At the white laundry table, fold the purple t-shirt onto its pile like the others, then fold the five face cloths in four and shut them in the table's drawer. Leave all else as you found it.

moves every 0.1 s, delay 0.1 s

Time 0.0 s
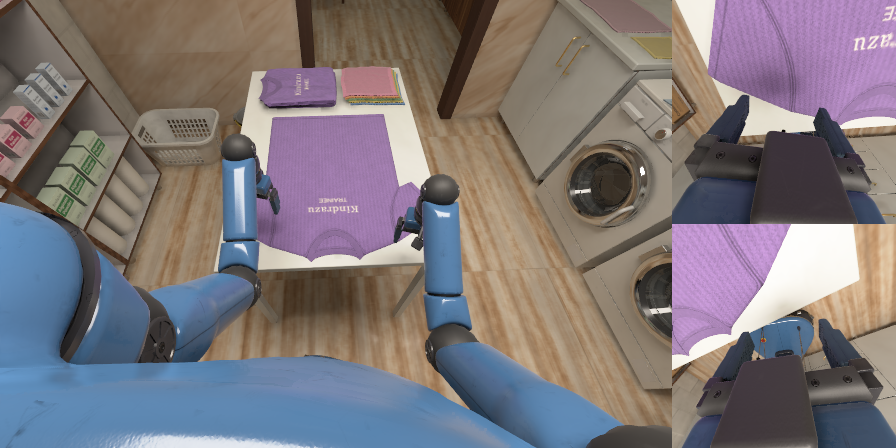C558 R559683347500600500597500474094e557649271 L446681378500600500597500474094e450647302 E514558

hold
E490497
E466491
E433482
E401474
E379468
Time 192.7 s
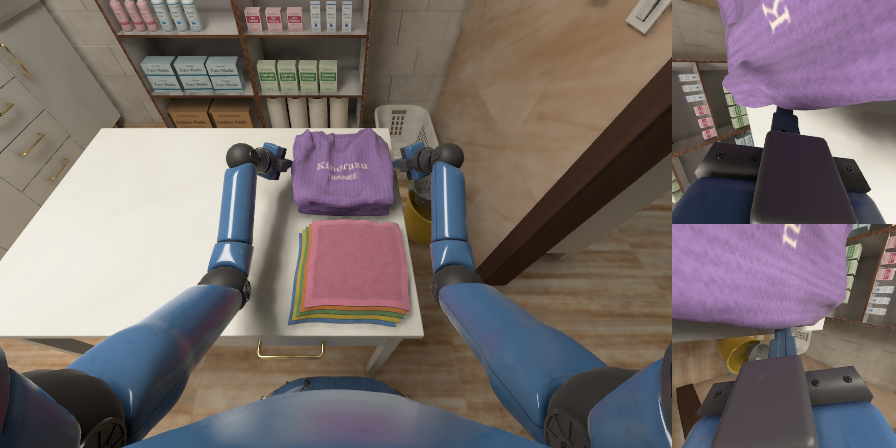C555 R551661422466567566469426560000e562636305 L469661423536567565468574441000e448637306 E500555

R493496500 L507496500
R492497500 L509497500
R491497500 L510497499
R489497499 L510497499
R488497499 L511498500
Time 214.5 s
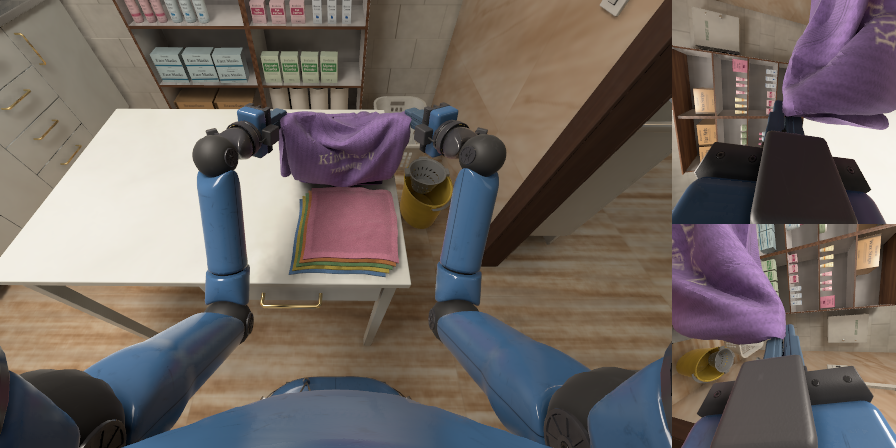C555 R548604402465524590491403522007e561645293 L472604403538524589491597477007e449646294 E500555

B461496501
B472497501
B486499500
hold
hold
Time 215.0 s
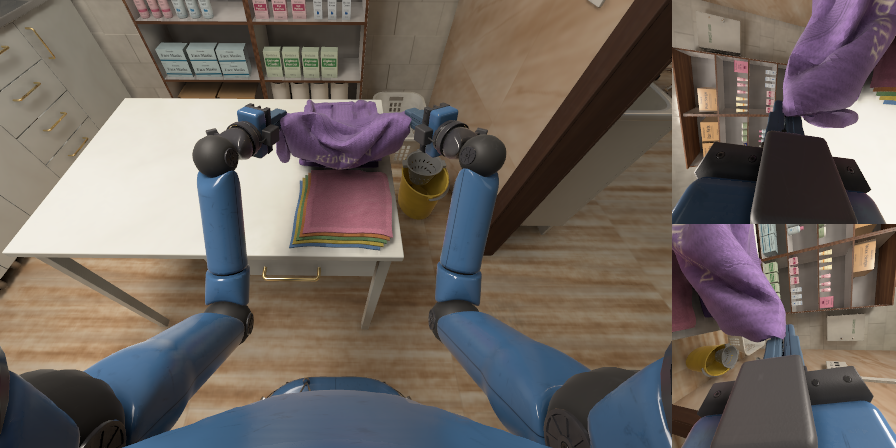C555 R548603403465524590491403522007e561646293 L472604403538524589491597478007e448646295 E500555

hold
hold
hold
hold
hold
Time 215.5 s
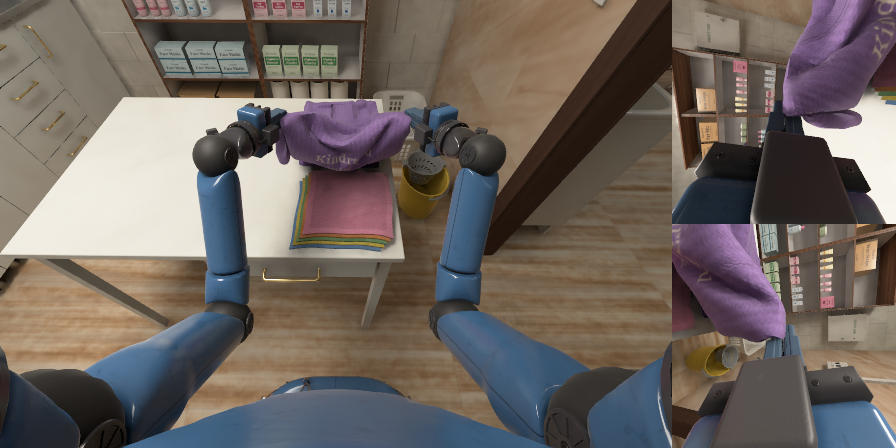C555 R548604402465524590491403522007e561645293 L472604403538524589491597478007e448646294 E500555

R500501501
hold
hold
hold
hold
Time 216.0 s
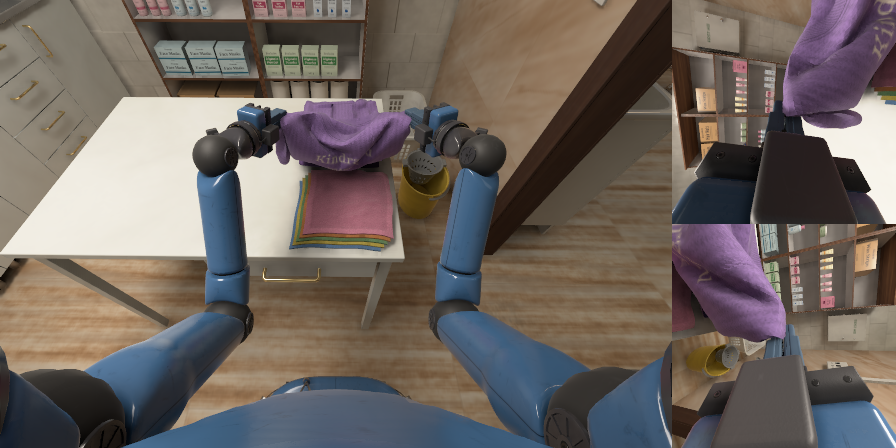C555 R548604402465524590491403523007e561645292 L472604403538525589491597477007e448646293 E500555

hold
hold
hold
hold
R500501497 L499501497
R500503495 L499503495
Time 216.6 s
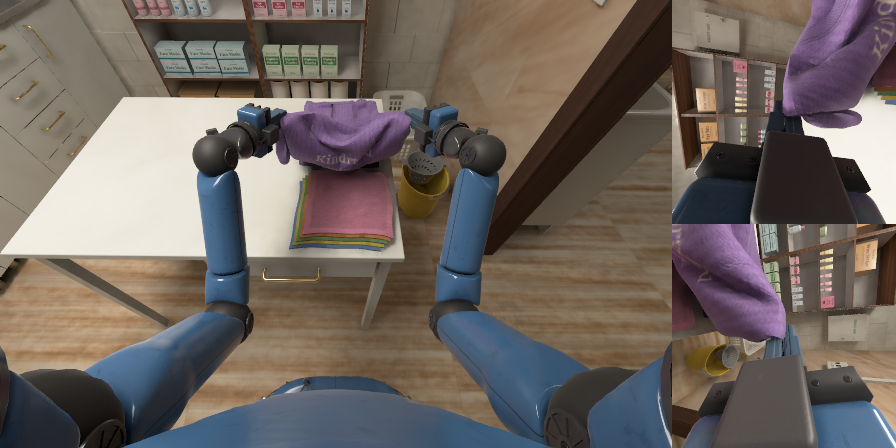C555 R548604402465524590491403523007e561646292 L472604403538525589491597477007e448646293 E500555

R500505492 L498505492
R501507489499500499500 L496507489
R501510485 L495510486499500501500
R501512482499500500500 L495512484
R501514480499500500500 L495513482499500500500
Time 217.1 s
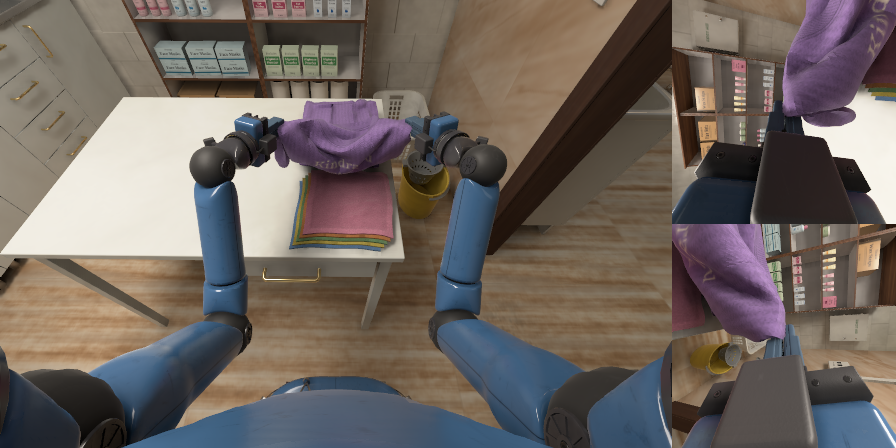C555 R548609396465526590490403524007e561649285 L470609397537526589490597477007e448649286 E500555

R500515480499500499500 L495514480499500500500
R500516479499501499500 L495516479498501501500
R500516478498501500500 L494517479498501501500
R500517478498500500500 L495517479
R501517479498500499500 L496517480498500501500
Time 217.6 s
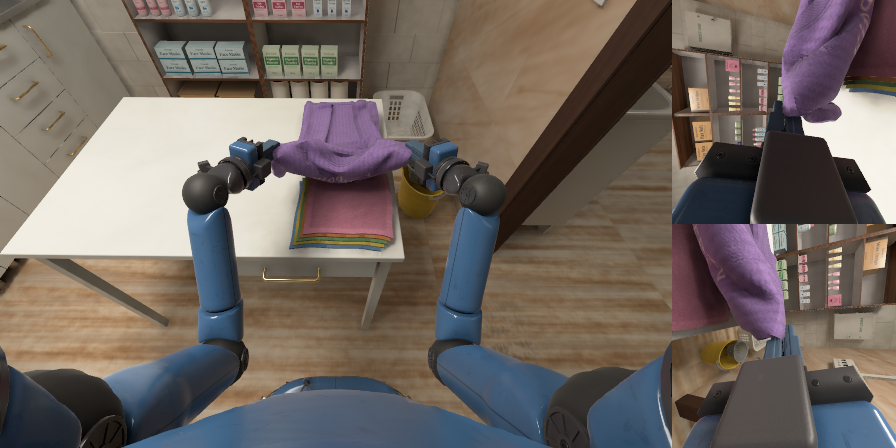C555 R548617385466528590490404526007e559654271 L467617386538528588489596474007e447654273 E500555

R501516480498500499500 L496516481
R500516481 L497515482498500500500
R500516483498500499500 L498516484498501501500
R500515484497500499500 L499515484498501501500
R500515485 L499516485497501501500
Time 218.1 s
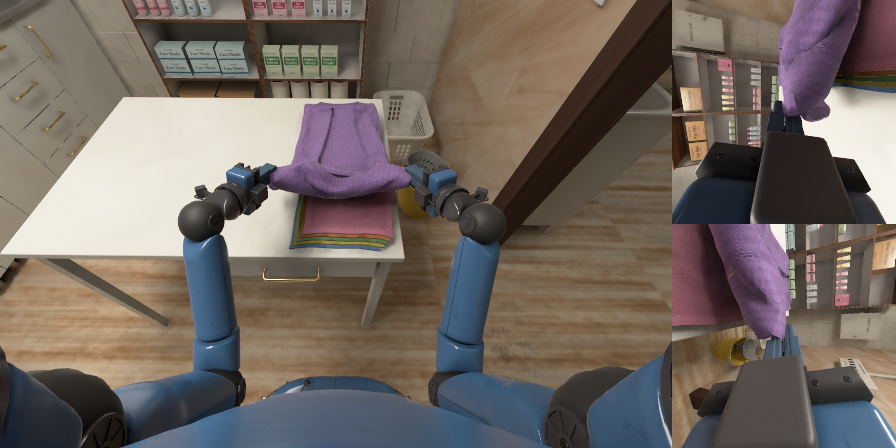C555 R548626375467532589488405530007e557657259 L465626377538532587487595471007e447657261 E500555

R500516485498499499500 L499517485497501501500
R500517484497499499500 L499517484497500501500
R500518484496499499500 L499517484497500501500
R499517485497499499500 L499517485497501501500
R499517485497499498500 L499517485497501502500
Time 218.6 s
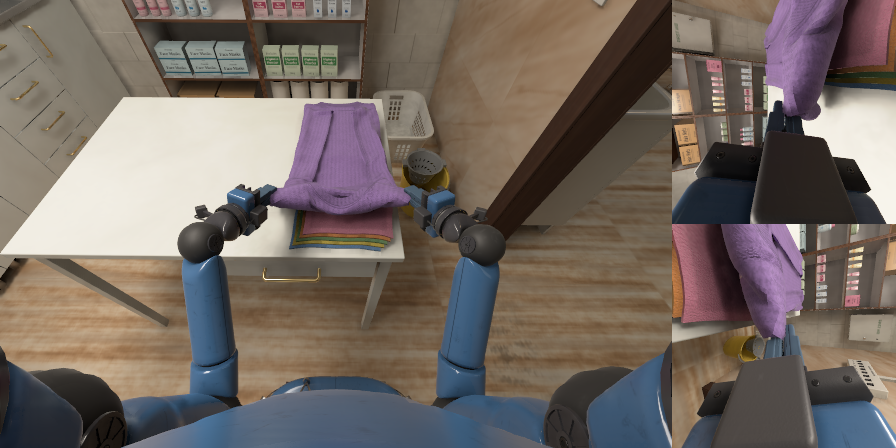C555 R548636366466537586486407535007e556658248 L464636368538537585485593466007e447658251 E500555

R500517485496499498500 L499517485496501502500
R500517485496499499500 L500517485496501501500
R500516486497500499500 L500516486497501501500
R500515487497500499500 L499515486497501502500
R500514487496499498500 L499513487497500502500
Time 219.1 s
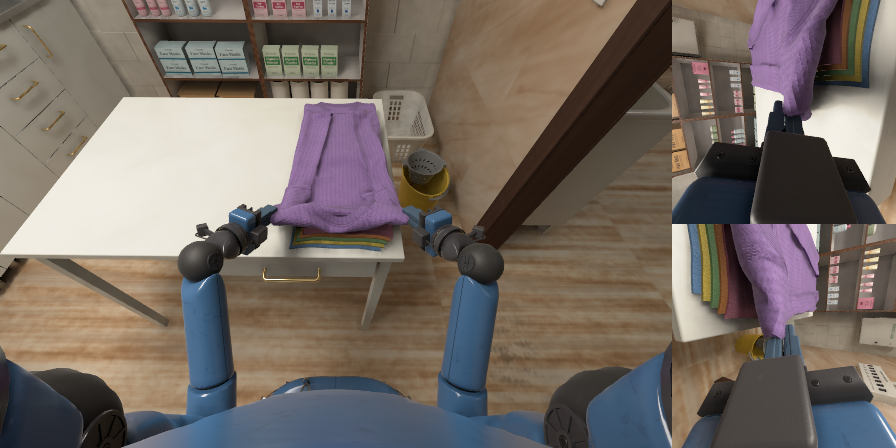C555 R547645358466543584484410540007e554658239 L464645360538543582481590461007e448658242 E500555

R500512487496499498500 L500513487496500501500
R500511487497499499500 L500512487496501501500
R500511486497499499500 L500511487497501502500
R500512486496499498500 L500511486497501502500
R500512486496499498500 L500511485496501502500
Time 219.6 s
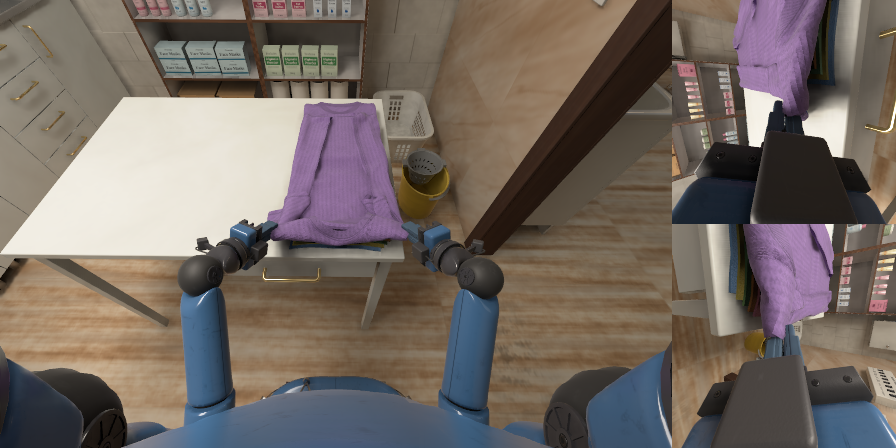C555 R547652351466550580480413546007e552657233 L463652353538550578478587455007e449657234 E500555

R500511486496499498500 L499511486496501501500
R500509487496498499500 L500510487496502501500
R500508488497498499500 L500508489497502502500
R500507490497499499500 L500507491497501502500
R500505493498500499500 L500505493
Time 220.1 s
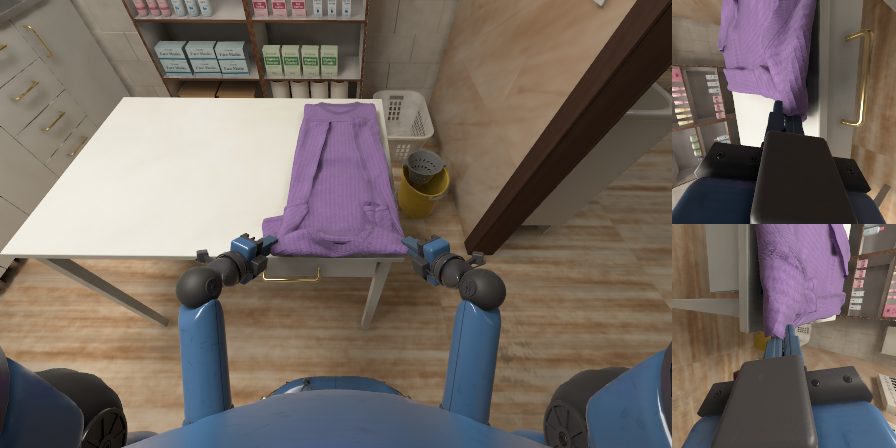C555 R547658344465556575477417551007e551656227 L463658346538556574474583451007e450656229 E500555

R500503496499500499500 L500503495
R500502498 L500501497499500500500
hold
hold
R500499500
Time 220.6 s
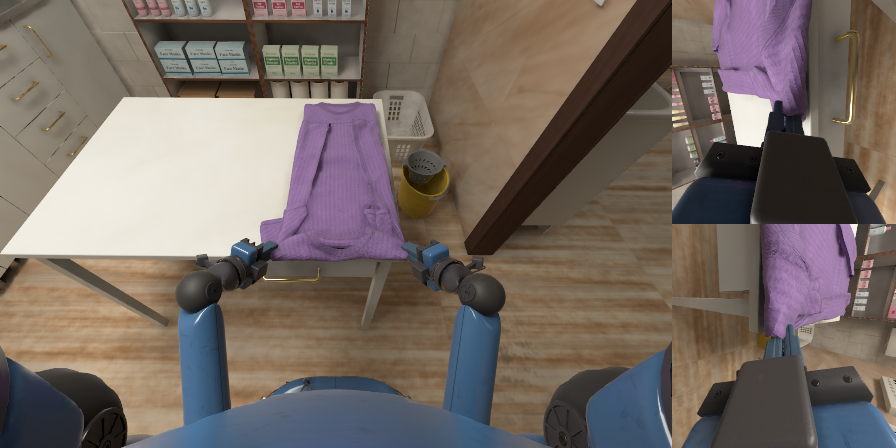C555 R547659342466557575476418552007e551655226 L463659344538558573474582449007e450656228 E500555

hold
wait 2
R500500500500500500503 L500500500500500500503
hold
R500500499500500500520 L500500500500500500520
hold
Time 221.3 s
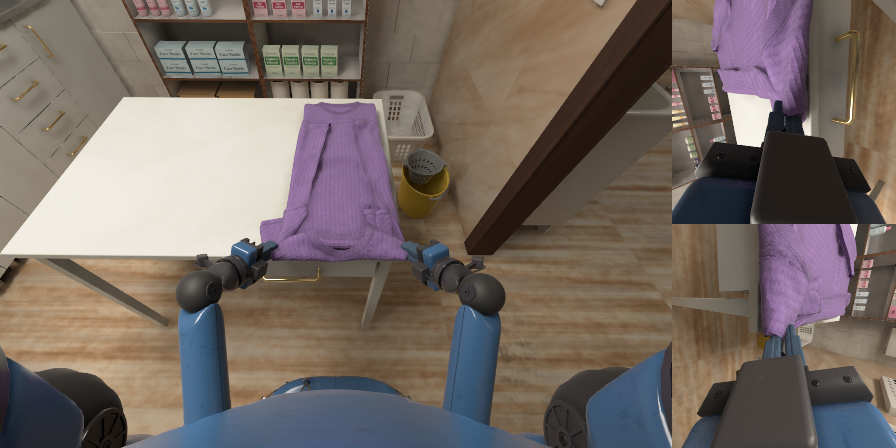C555 R547659342466557575476418552023e551655226 L463659344538557573474582449007e450656228 E500555

L500499499
hold
hold
hold
R500500500500500500509 L500500500500500500510
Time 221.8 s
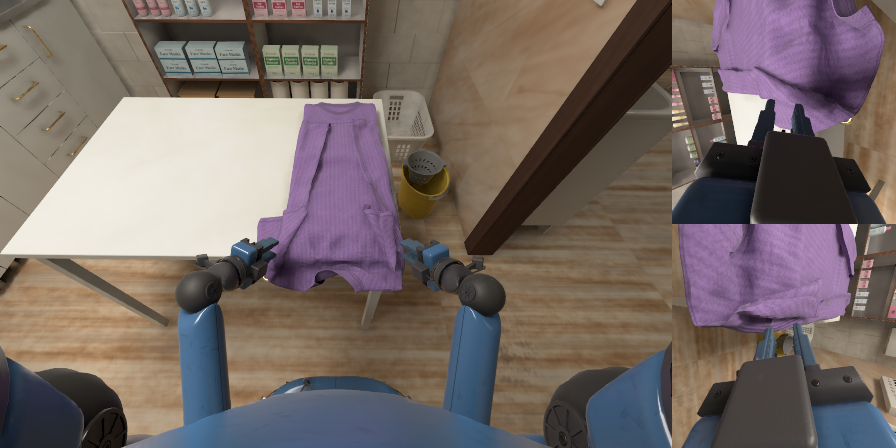C555 R547659342466557575476418552027e551655226 L463659344538557573474582449027e450656228 E500555

hold
hold
R500499499
hold
hold
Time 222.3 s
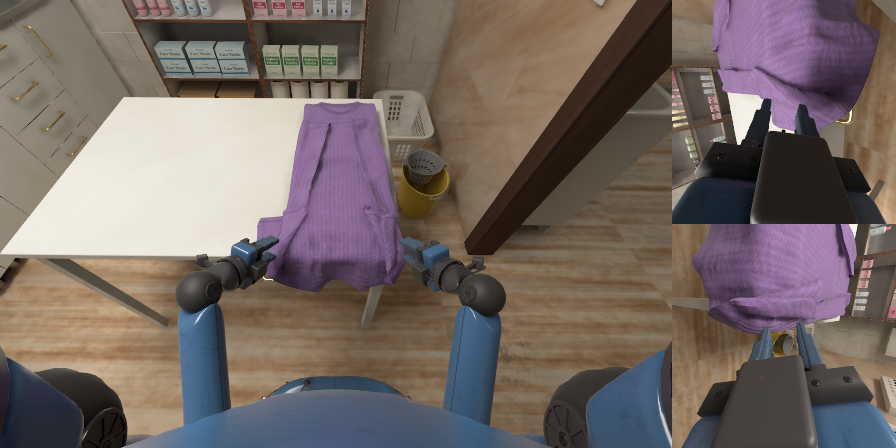C555 R547659342466557575476418552036e551655226 L463659344538557573474582449037e450656228 E500555

L500500499
R500501500
R501501499 L499500499
L498500499
R503499498 L497500498
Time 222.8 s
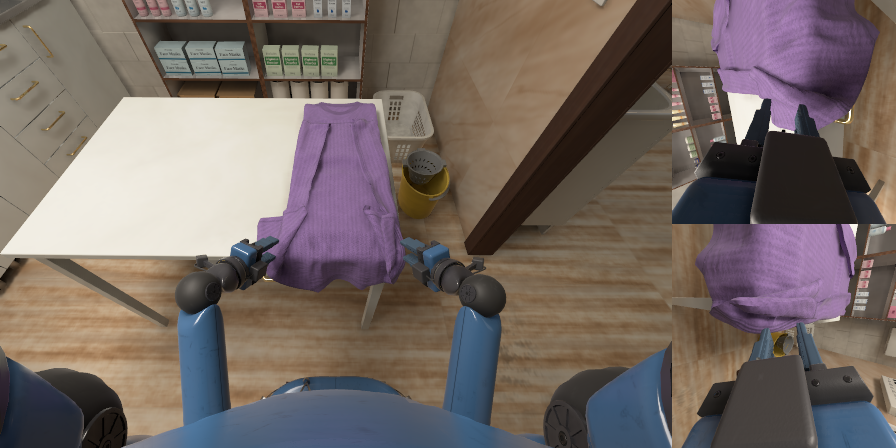C555 R548659342466557575476418552036e551655226 L463659344538557573474582449037e450656228 E500555

R506499498499500500500 L494499498
R510498497498500499500 L489498498499500501500
R515497497498500499500 L485498498498500501500
R519497497498500499500 L482497498497500502500
R520496497497500499500 L479496497497500502500
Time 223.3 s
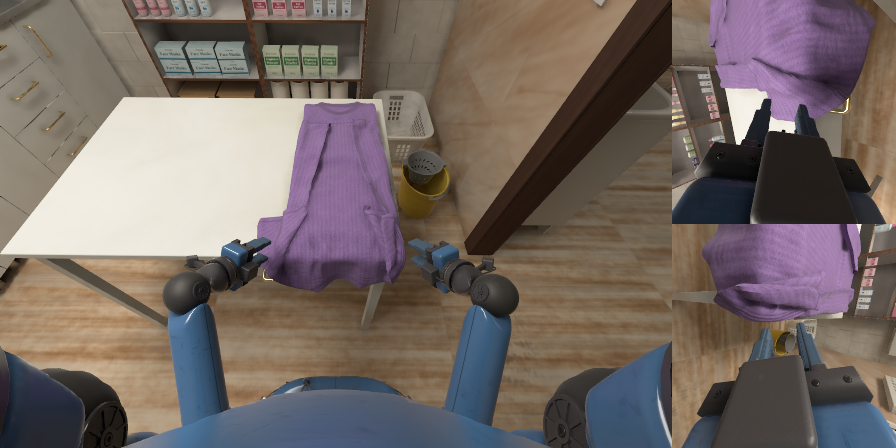C555 R554658340467560573475420554036e549656229 L456658343537560571472580447037e452656230 E500555

R520496497497500498500 L479496497497500501500
R519497498497500498500 L481497498497500501500
R515498498497500499500 L485497498498500501500
R511498499 L489498499498500501500
R506499499 L494499499
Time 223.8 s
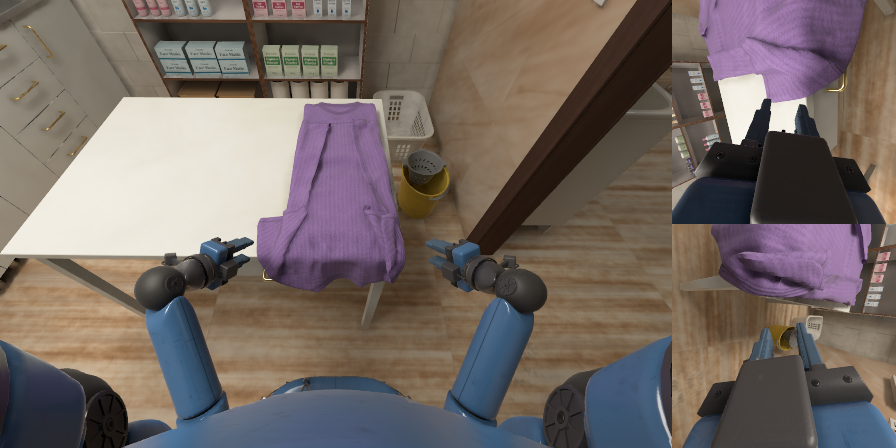C555 R563656339468564570473423558036e550657235 L447656342536564568471577443037e452657236 E500555

R503499500
L499499500
hold
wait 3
L501500500
hold
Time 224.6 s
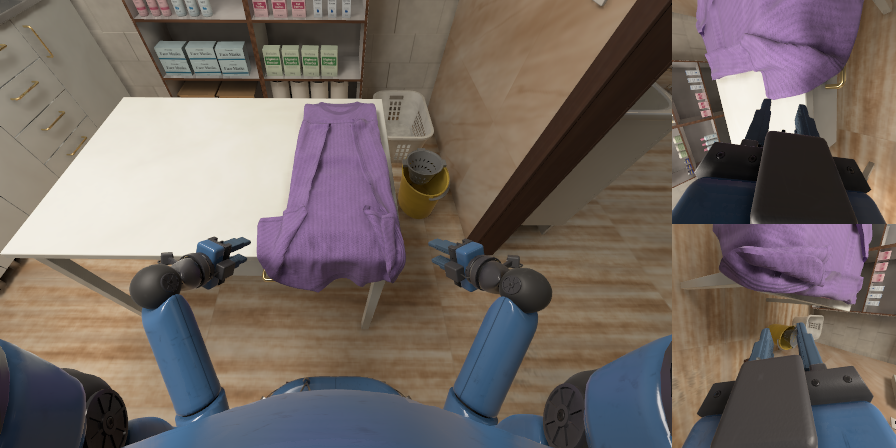C555 R564656339468564570473423558036e550657236 L446656342536564568471577443037e452657237 E500555

hold
hold
R500498499 L500498500
R500493499e500493500 L500493500e500493500
R500485500e500484500 L500485500e500484499
R500478500e501479501 L500478500e500479500
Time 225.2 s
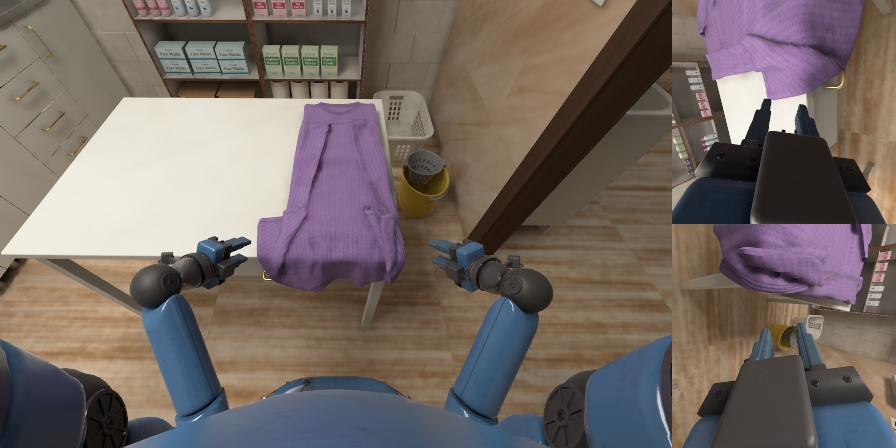C555 R564656339468564570473423558036e550656236 L447656342536564568471577443037e452656237 E500555

R500474500e502479503 L500474500e499479502
R500475500e502480503 L500475500e499480502
R500479500e501480501 L500479500e500480500
R500480500e500480500 L500480500e500480500
R500480500e501480501 L500480500e500480500
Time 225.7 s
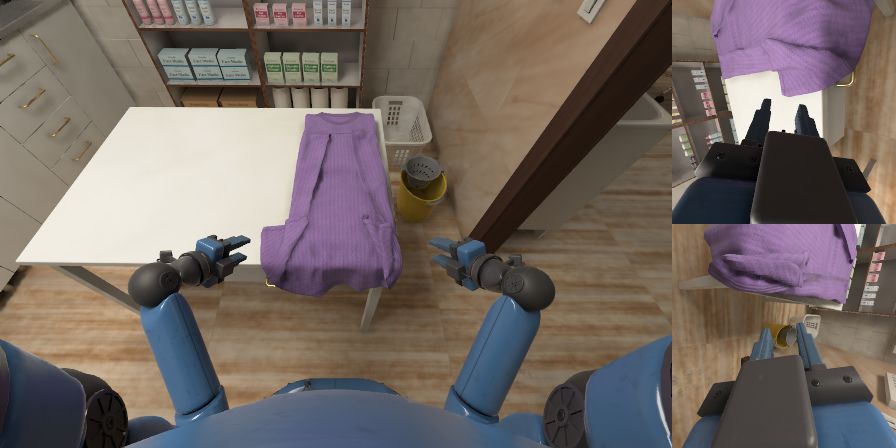C555 R564654339468564570473423558036e550656237 L447654342535564568471577443037e452656238 E500555

R500481500e500480500 L500481500e500480499
R500480500e500480500 L500480500e500480499
R499480500e500480500 L500480500e500480499
R500484500e499480498 L500484500e501480497
R500491499e498483496 L500491500e502483495
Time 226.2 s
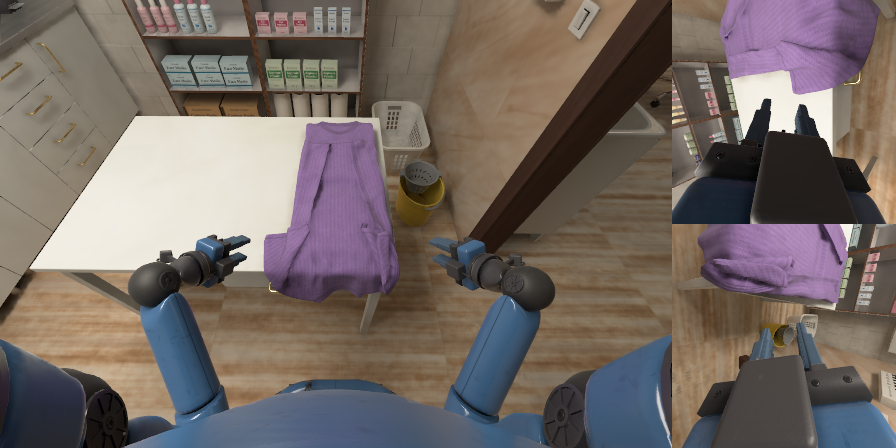C555 R564655339468564570473423558036e550656237 L447655342535564568471577443037e452656238 E500555

hold
hold
hold
R500499501
hold
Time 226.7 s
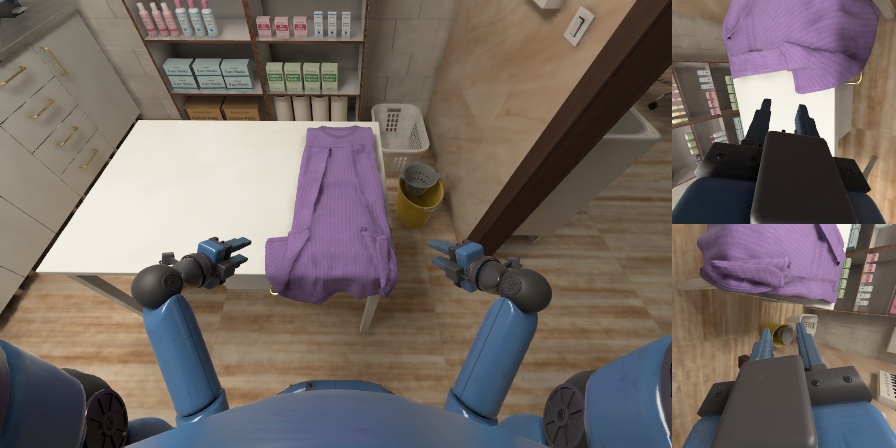C555 R564656339468564570473423558036e550657236 L447656342536564568471577443037e452657237 E500555

R500500500499500499500 L500500500500500501500
R499500501499499498500 L500500501500500502500
R497500503499498497500 L500501503499501503500
R495501504498498496500 L501502506498502504500
R494503506498497495503 L501504508497503505503
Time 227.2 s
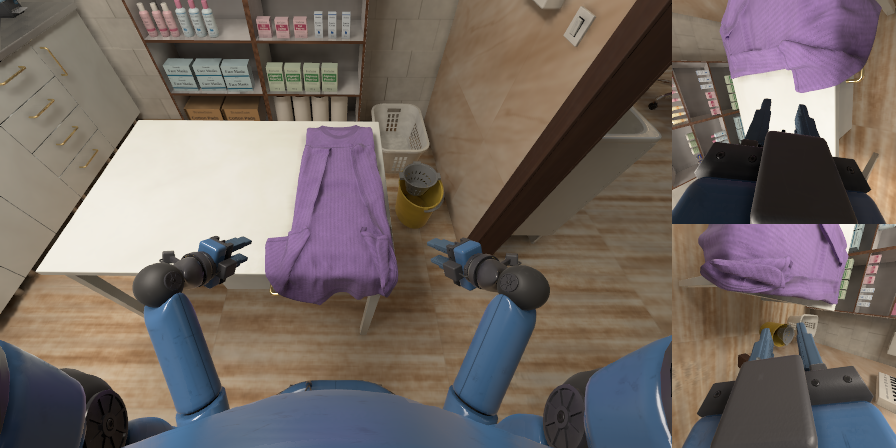C555 R563657340469566568470425559036e551657238 L447657343534566567467575443037e451657239 E500555

R493504508498496494500 L501506509497504506500
R491504509497495493504 L501506511497505507504
R490504509496494492500 L502506512496505507500
R489505510496493492500 L502507513495506508506
R488506511496493491500 L501508514494507509500
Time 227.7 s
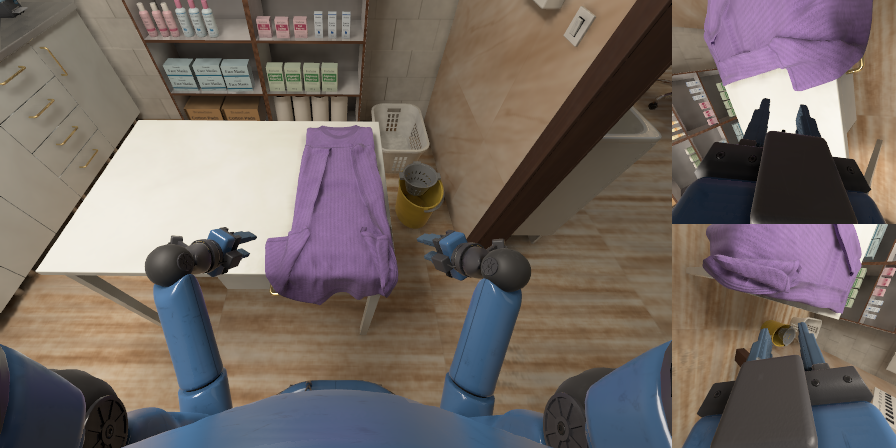C555 R558659344472574561455434560040e555658245 L448660349530574560454566441043e447658249 E500555

R488506512495492490503 L501508515494507509500
R487506513495492490500 L502509515494507509500
R487506512495491491500 L502510515494508510503
R487507512494491491500 L502510514494509510500
R488507512494491491503 L502510514494509509500
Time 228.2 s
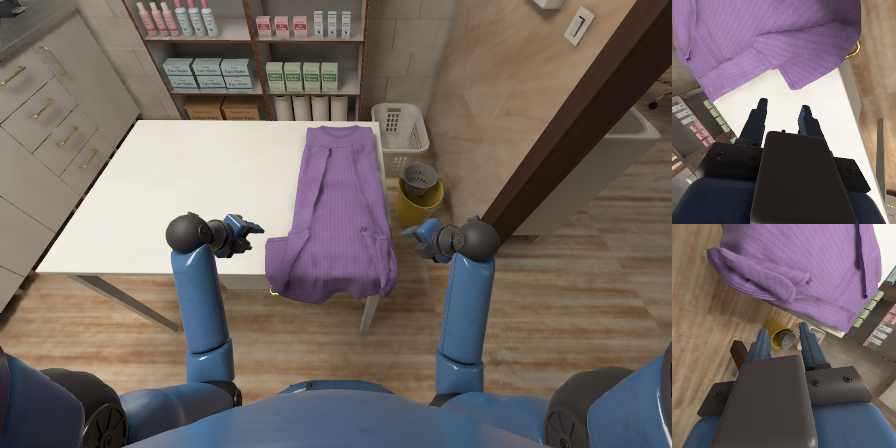C555 R551663351477584550435449556043e557657257 L449666357524585547434549443046e445657263 E500555

R488507512494490491500 L502510514493508508500
R488507511494490492500 L501511513493508508503
R489507510494491492500 L501511512494509508500
R491507509494491493500 L501510511494508507500
R492507508494491494500 L502510509494507506500
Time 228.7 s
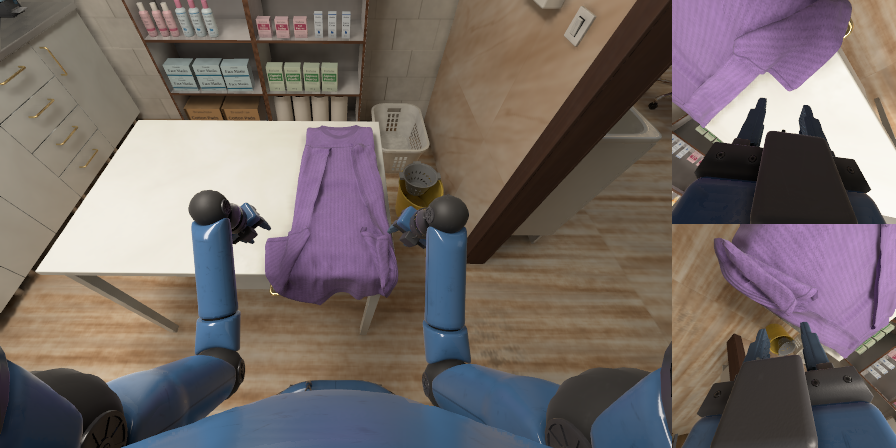C555 R545667357484592536419467548046e555655270 L450672364516593532419531450049e446654275 E500555

R493507507494492494503 L502510507494507505500
R494507506495493495500 L501510505495507505500
R495507504495494495500 L501510504495506505500
R497506503495494496500 L501510502495505504500
R497506503495494496500 L500510502496505503500
